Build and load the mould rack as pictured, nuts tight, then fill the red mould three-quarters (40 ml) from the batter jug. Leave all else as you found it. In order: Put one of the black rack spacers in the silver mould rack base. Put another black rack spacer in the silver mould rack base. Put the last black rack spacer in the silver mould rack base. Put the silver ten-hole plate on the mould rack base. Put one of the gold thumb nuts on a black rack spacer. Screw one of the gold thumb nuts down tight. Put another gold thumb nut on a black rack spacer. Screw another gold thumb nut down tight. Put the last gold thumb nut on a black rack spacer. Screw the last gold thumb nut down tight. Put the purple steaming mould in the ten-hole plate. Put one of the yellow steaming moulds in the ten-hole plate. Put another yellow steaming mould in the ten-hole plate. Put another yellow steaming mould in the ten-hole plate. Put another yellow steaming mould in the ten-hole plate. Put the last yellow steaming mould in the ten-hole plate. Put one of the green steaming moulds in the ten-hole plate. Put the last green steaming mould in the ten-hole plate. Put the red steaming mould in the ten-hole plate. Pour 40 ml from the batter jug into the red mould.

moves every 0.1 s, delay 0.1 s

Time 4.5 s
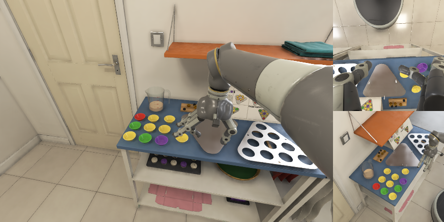C535 R541600352500600500403500526064t500445676i530619662m500532662r470619662e548528254 E516535

R499500500t500512491m500492498 B500500559
Rt500512487 B500500566
Rt500512484 B500500571
Rt500511489 B500500574
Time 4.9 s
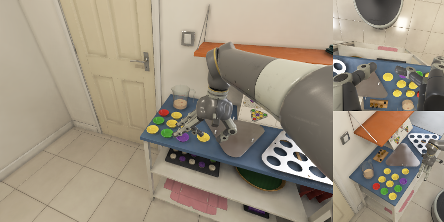C535 R541600352500600500403500526043t500459667i530619662m500525660r470619662e549528254 E516535

Rt500509494m500499500 B500500574
Rt500507498 B500500571
R500500500t500506500 B500500566
Rt500502501 B500500558
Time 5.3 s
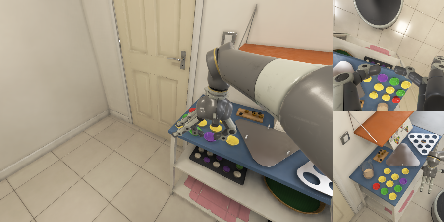C535 R541600353500600500403500526030t500470657i530619662m500524660r470619662e548528254 E516535

Rt500503500i500505496r500505496 B500500548
Rt500502500 B500500537
R501500500 B500500524
Ri500504496r500504496 B500500511
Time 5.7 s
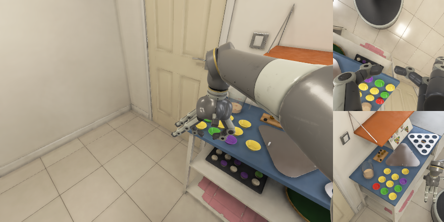C535 R541600353500600500403500526028t500473658i530622659m500524660r470622659e548528254 E516535

R502500500
hold
Ri500504496r500504496
hold
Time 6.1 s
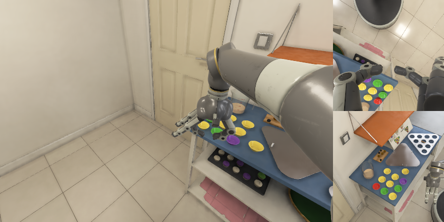C535 R541600353500600500403500526028t500473658i530621660m500524660r470621660e548528254 E516535

hold
B502500499
B510500495
B523500489
B537499483
